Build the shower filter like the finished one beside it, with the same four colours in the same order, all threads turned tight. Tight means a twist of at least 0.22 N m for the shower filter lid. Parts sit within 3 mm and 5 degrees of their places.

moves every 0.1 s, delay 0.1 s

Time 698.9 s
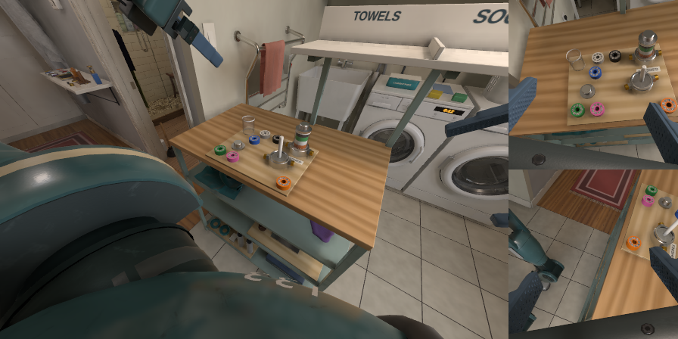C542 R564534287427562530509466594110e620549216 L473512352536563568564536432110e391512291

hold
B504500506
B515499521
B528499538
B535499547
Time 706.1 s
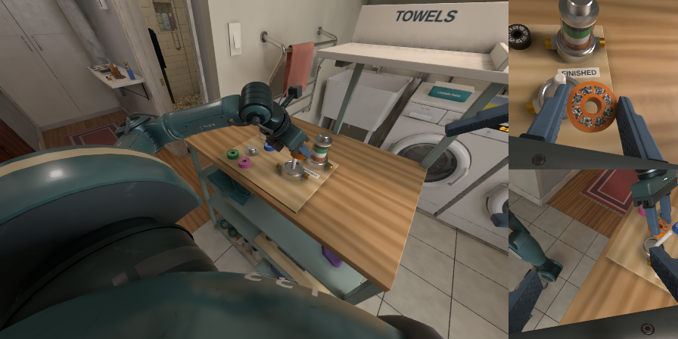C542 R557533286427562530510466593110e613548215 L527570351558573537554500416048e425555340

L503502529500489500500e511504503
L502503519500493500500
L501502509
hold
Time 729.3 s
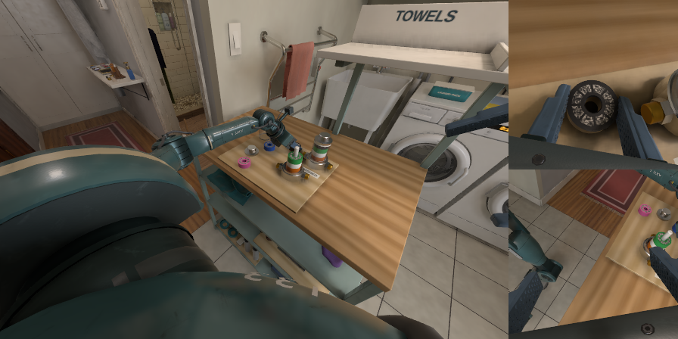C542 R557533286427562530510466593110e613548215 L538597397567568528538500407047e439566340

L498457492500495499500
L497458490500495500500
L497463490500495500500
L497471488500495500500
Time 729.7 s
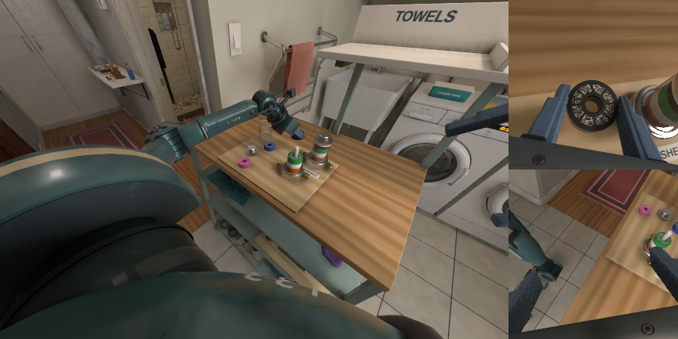C542 R557533286427562530510466593110e613548215 L537582393566568532544500410047e436561342

L496478486500495500500
L496483483500495500500
L495485481500495500500
L494488477500495500500
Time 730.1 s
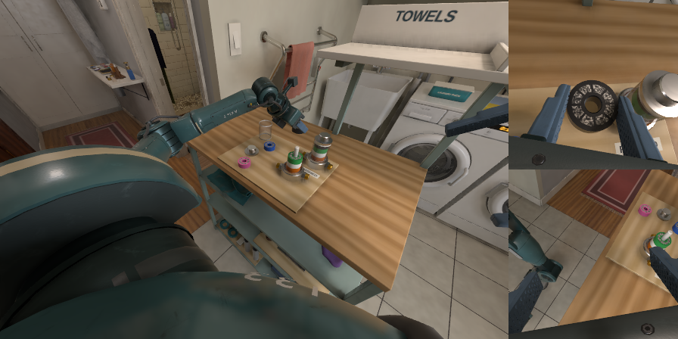C542 R557533286427562530510466593110e613548215 L535573385563568538552500415047e432558342

L494492474500495500500
L493496469500494500500
L491498464499494500500
L490499461499494500500
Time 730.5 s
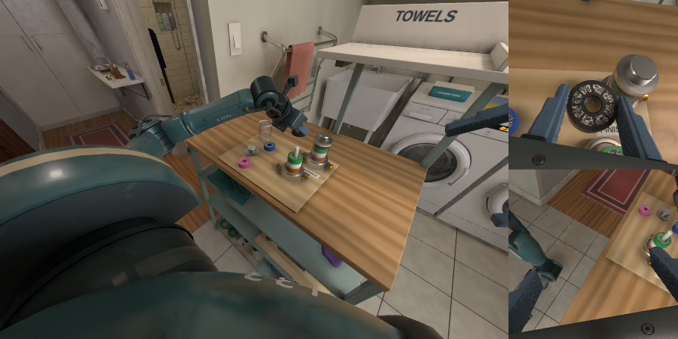C542 R557533286427562530510466593110e613548215 L532571373560568543559500419047e428557340

L491500463500495500500
L494502472500496501500
L496503483
L499502492
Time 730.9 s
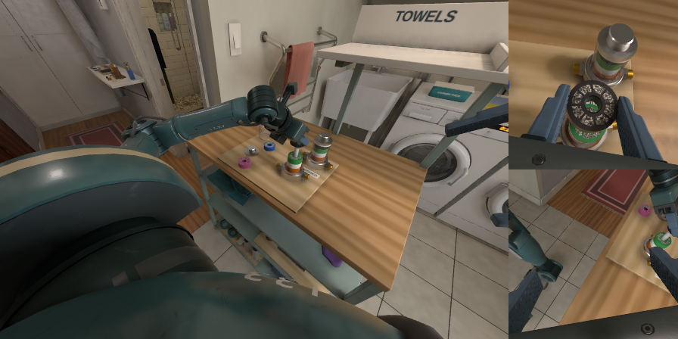C542 R557533286427562530510466593110e613548215 L529572361557568546563500423047e426557340

hold
hold
hold
L500504500
L500507500
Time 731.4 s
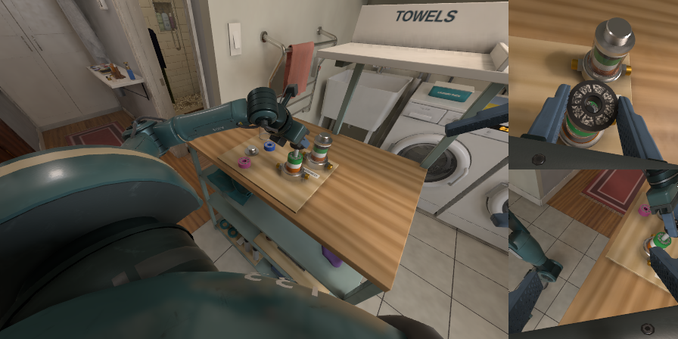C542 R557533286427562530510466593110e613548215 L529572360557568546563500422047e426557340

L500510500
L500511500
L500515500
L500519500
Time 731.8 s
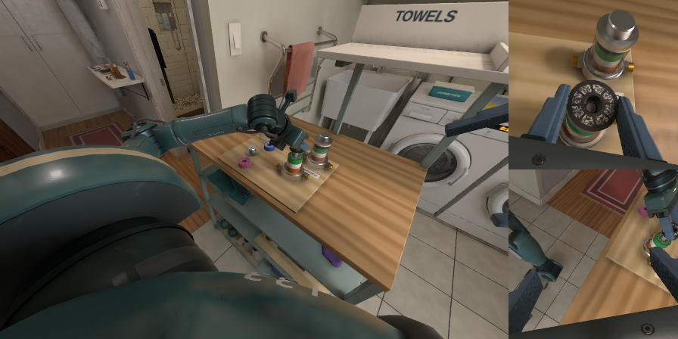C542 R557533286427562530510466593110e613548215 L529576360557568546563500422047e425559339

L499516500
L499511500500500500516
L500505500
hold
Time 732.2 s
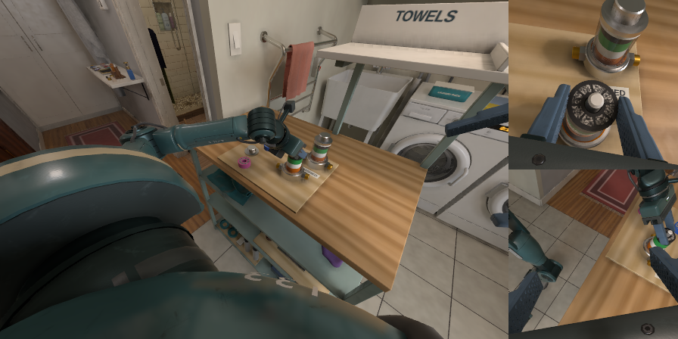C542 R557533286427562530510466593110e613548215 L528582360557568546563500422055e424560338

hold
L500500500
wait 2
L495494496500500500511
L489488493
